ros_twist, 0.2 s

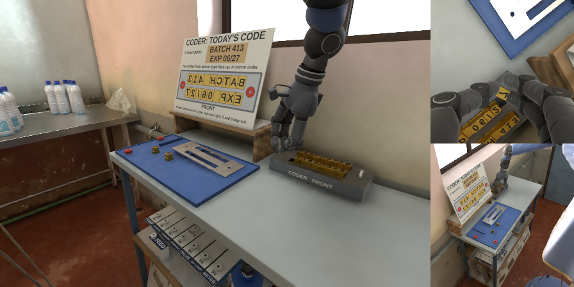R 799 -291 100, 2 29 -96, 55 80 25, 6, tips 0 -16 176, 15 9 176, -15 17 179. Base. Camera 312 -606 320, 58 73 -36, 78 -63 -2

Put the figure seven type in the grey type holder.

twist: {linear: {x: 0.106, y: -0.007, z: -0.033}, angular: {x: -0.02, y: -0.22, z: -1.13}}
gripper: {position: 0.000}
thumb: {thumb_x: 0.000, thumb_y: 0.000, thumb_z: 0.000}
index: {index_x: 0.000, index_y: 0.000, index_z: 0.000}
middle: {middle_x: 0.000, middle_y: 0.000, middle_z: 0.000}
cmd_vel: {linear: {x: 0.000, y: 0.000}, angular: {z: 0.00}}
